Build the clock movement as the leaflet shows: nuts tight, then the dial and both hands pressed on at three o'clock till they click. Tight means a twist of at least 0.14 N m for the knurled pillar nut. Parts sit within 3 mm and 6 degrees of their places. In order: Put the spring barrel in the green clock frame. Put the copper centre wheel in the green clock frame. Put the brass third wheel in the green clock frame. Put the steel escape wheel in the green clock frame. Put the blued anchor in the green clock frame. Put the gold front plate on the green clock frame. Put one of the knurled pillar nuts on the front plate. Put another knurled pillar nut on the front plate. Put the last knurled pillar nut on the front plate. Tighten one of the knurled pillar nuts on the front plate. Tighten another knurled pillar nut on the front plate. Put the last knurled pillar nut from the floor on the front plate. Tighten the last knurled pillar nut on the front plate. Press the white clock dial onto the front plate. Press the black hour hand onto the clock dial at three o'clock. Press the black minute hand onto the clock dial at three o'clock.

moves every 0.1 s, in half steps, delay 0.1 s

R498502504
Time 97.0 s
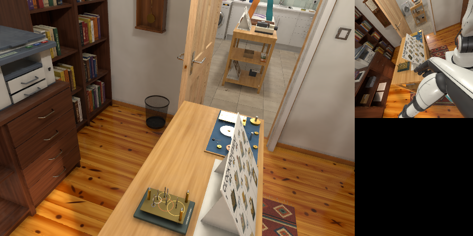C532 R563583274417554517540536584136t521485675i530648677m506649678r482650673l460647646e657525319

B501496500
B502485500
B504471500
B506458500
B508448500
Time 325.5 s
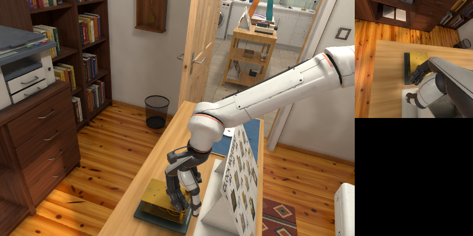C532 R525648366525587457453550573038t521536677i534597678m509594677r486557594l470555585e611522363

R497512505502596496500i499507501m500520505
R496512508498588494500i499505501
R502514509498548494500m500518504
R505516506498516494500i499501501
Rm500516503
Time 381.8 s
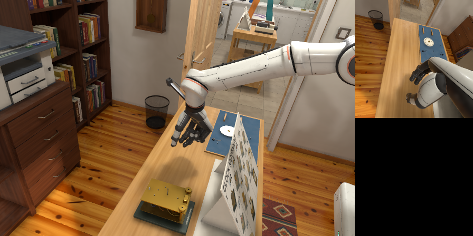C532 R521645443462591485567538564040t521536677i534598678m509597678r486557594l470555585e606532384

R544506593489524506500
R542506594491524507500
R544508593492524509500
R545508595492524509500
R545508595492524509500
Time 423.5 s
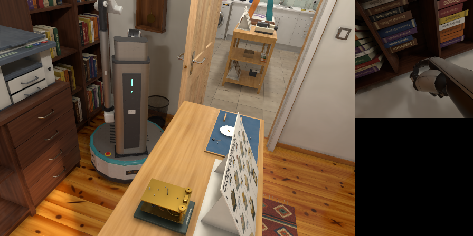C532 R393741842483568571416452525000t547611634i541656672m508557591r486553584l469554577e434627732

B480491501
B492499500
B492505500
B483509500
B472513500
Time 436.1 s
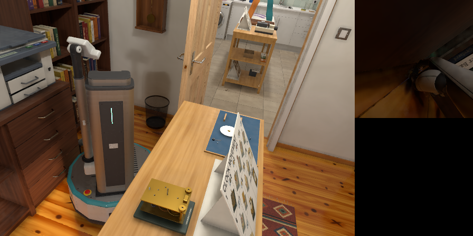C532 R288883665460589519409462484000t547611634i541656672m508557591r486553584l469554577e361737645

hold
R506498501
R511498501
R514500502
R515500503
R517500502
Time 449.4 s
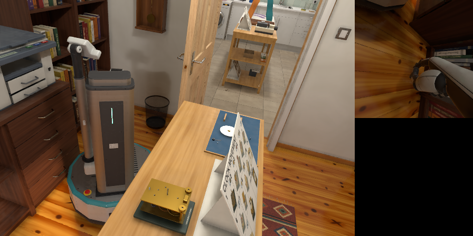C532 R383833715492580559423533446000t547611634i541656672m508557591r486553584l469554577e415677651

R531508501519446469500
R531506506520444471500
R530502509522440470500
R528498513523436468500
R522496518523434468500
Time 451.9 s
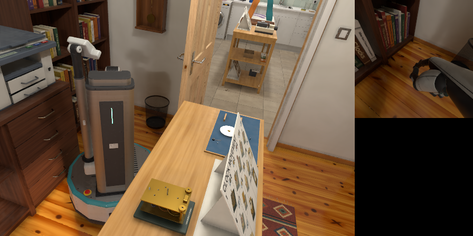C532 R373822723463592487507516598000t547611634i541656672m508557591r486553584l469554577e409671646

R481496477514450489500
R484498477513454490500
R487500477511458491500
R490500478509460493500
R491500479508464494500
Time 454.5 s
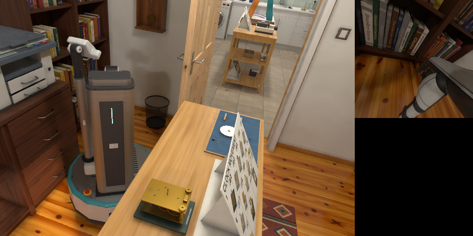C532 R367821711494599489432503573100t521484675i522649676m509562605r486557593l470554583e408669644

hold
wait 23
R498500497t500505501i500488502
R495502497t500511501i500482502
R492504493498500501500t500511501i500483501
R490506490497500502500t500513500i500488500
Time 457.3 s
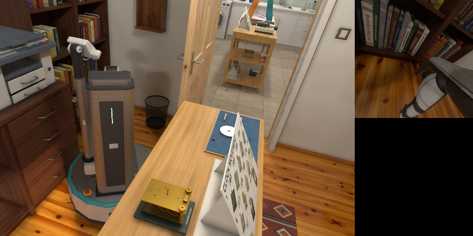C532 R366822711493599489432504573084t522492677i522634678m509562605r486557594l470555585e408669644

R484506487498498504500t499512500i499488500
R479508486498498504500t499512500i499487500
R478510485498500504500t500513500i500488500
R475512482497498505500t500512500i500488491
R470516478497498505500t501511500i501488484
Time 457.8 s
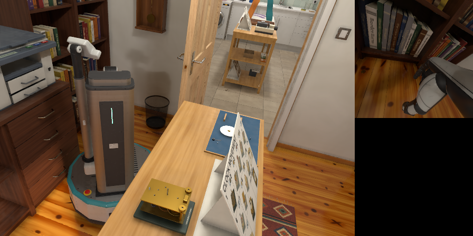C532 R360824707490599487431503573056t521511677i521615678m509562605r486557594l470555585e406671645

R468518477497498505500t501509496i502488480
R466518476497498505500t500510489i502490487
R464518475496498508500t501510482i502491494
R463522473496498508500i500497499
R460524473495498507500t501507488i500497500
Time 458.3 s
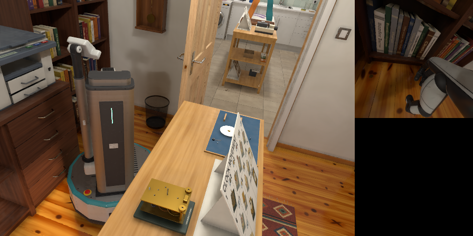C532 R350829700485597482430502571029t523529663i524596657m509562605r486557594l470555585e401674647

R459528471495496507500t501509495
R459528471495496509500t500505501i501494498m500500499r500500499l501501499
R458532470495498509500t500498500i500499500m500500501r499500500l501500500
R456534471496498508500t500499499
R455538469496498508500r500500501l500500501
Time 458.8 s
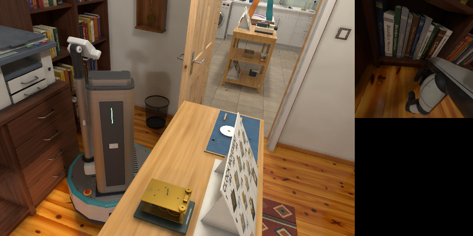C532 R338837692480595477427501569022t523534657i524593656m509561605r486557593l470555584e394681650

R458538470495498509500t501504499
R459540468495498509500t501504500
R459542471496498508500t501503500
R458544470496498508500
R460544473496498508500
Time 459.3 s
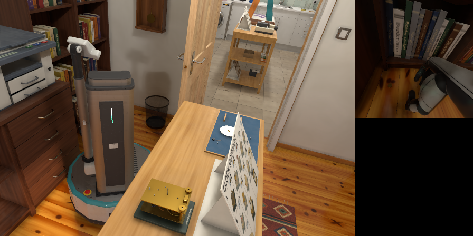C532 R326849684474592472425500567018t524538655i524594657m509561606r486557594l470555585e386693653

R463544473496498508500
R464542475496500508500
R466540476495500507500
R467538478497498505500
R470536478498498507500
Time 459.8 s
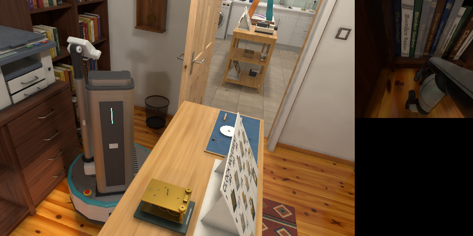C532 R315860677470589467424499565018t524538655i524594657m509561606r486557594l470555585e378706654

R474534480498500507500
R476530483498500504500
R479526486498500504500
R483520488
R487516490500500503500
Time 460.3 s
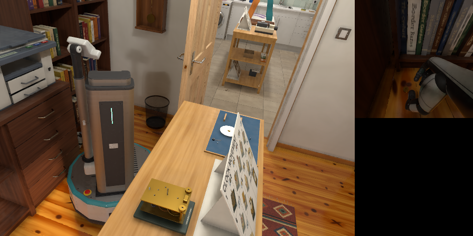C532 R308869672467587464423497564018t524538655i524594657m509561606r486557594l470555585e373717654

R491510495500500503500
R496508495
hold
R499500498
hold
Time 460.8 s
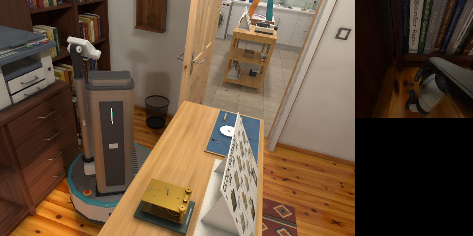C532 R306871671466587464423497564018t524538655i524594657m509561606r486557594l470555585e372720653

hold
hold
R495514497
R490528490501498502500
R489532486
R488526489
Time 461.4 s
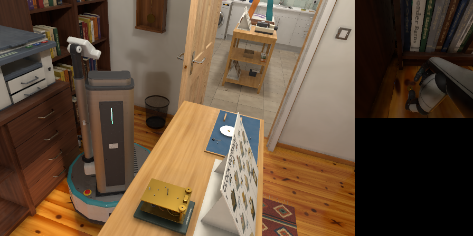C532 R304875669466587463423496563018t524538655i524594657m509561606r486557594l470555585e370723653

R493520491
R494514492
R495512494
R498508497
Rt499501500
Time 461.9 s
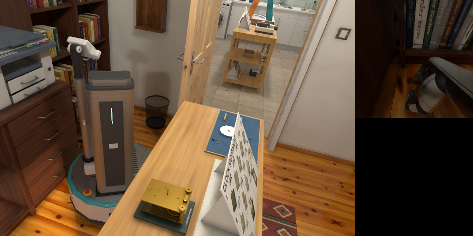C532 R302880668466587464423496563018t525538654i524594657m509561606r486557594l470555585e369728652

hold
R498506497
Rt498501502
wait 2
R498504497499500498500
R498502497499498498500
R499502498500498500500
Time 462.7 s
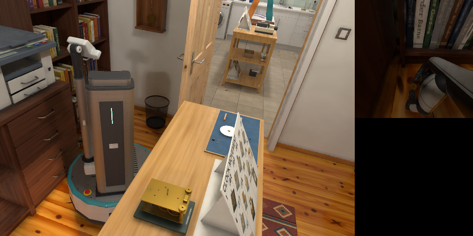C532 R302880667467587462423498563018t524539655i524594657m509561606r486557594l470555585e368728652

hold
hold
Rt501505500i501495500
hold
Ri501494500
Ri501494500
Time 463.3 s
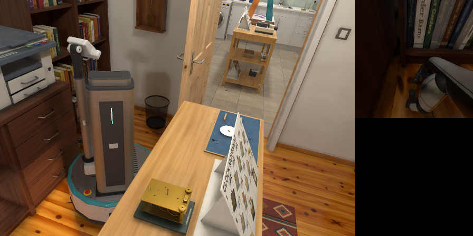C532 R302880667468587462422498563013t525541655i525590657m509561606r486557594l470555585e368728652

Ri500495500
Rt499503500i500494500
Rt499504500i500494500
Rt499504500i500494500
Rt499505500i500499499
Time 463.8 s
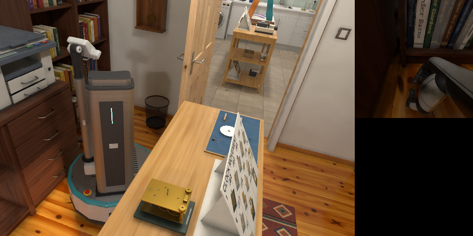C532 R302880667468587462422498563007t525543655i525583658m509561606r486557594l470555585e368728652

Rt500502499i501498498m500500499r500500499l500500499
Rt500504498i501496497m500500496r500500496l500500497
Rt500505497i501494497m500499495l501501496
Rm500500495r500500496
Rt500506498i501495498m500500495r500500496l501501496
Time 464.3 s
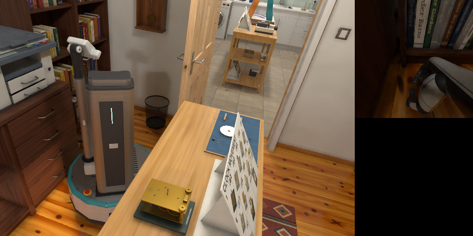C532 R302880667468587462422498563005t525544654i526581656m509561601r486557591l470556582e368728652

Rm500500495r500500496
Rm500500496r500500496l501501497
Rm500500496r500501496l500501497
R500498500m500500496r500501496l500501497
R499494498m500500496r500501496l500501497
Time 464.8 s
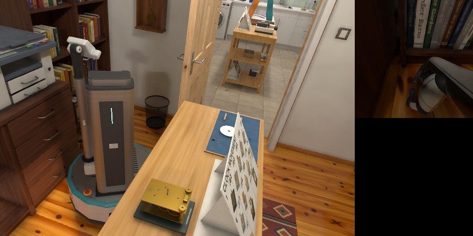C532 R302880667467587462422498563005t525545654i526581656m509561595r486558585l470558577e368728652

R499488498i500496499m500501496r499501496l500501497
R500484500t500503499i500497499m500502498r499502498
R500484500m500501501r499502500l500500501
R502486499t500502500m500500504r500501503l501499502
R500488500498500501500m500500504r500500503l501499503
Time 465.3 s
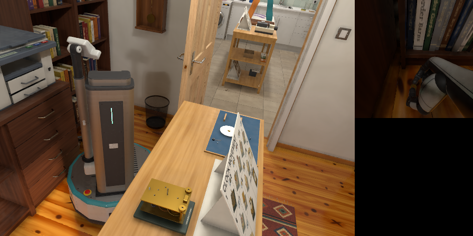C532 R302877667467587462422498563005t525545654i526581657m509563591r486560582l469559574e368725652

Rm500500503
hold
hold
Rm500500501r500499501l501499501
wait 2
R507498509500498500500
R516498520
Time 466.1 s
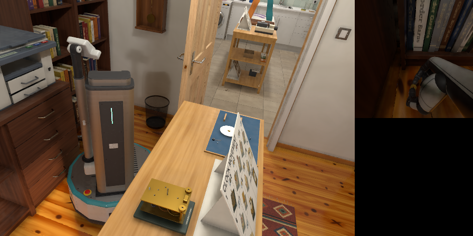C532 R302876667467586462422498563005t525545655i526581657m509562595r486558585l470557577e368724652

R529496533500496500500t500503499
R537496543500494497500i500498499m500500501
R539496548508494494500
R537496547515494490500
R539494546519492485500t500503498i501497498m500500499r500501499
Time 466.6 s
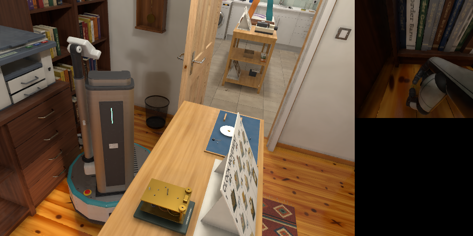C532 R310875676471588463420498559005t525545655i526581657m509562596r486558585l470557577e375724656

R539494546520492484500i500497499
R537494547523494484500l500501499
R538496544525494483500t500504499i500496499m500501498r500501498
R535494541526494484500i501496498m500501497r499501497l500501498
R534496539526494484500t500505498i501495497m500501497r499501497l500501497
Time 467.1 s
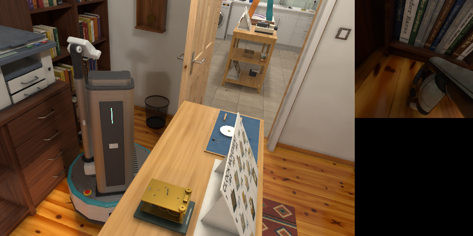C532 R322875690485597480416499554005t525545654i526581657m509562595r486559584l470558576e379718658

R530496538526494484500m500501497r499501497
R529498533526494482500m500501497r500501497l500501498
R527498530528494483500
R521498527526496484500
R520500522526496484500
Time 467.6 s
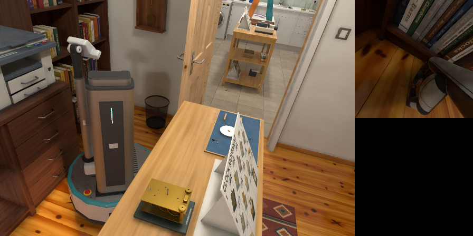C532 R331874701501600503413499549006t525545655i526581657m509564590r486561580l469559573e379713657

R519500521527496486500
R517502518529498485500
R514502514529498485500
R512502511529498485500
R509504508529498485500
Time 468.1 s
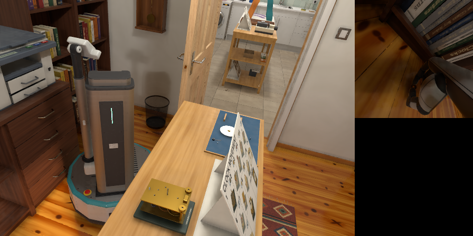C532 R337874708514595528411499546006t525545655i526581657m509564589r486561580l469559573e375713655

R508504507529500485500
R504504505529500485500
R500504500529500485500
R499506496529500485500
R499506496530500486500
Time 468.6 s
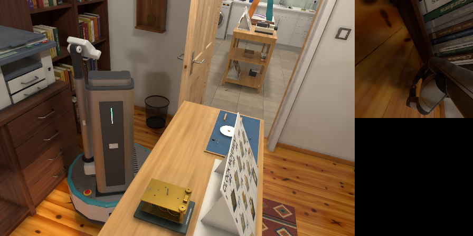C532 R339875712526582551411500545006t525545655i526581657m509564589r486561580l469559573e368718651

R499506496530500486500
R499506496529500485500
R498506494527500486500
R498506497522502490500
R498504497517502492500
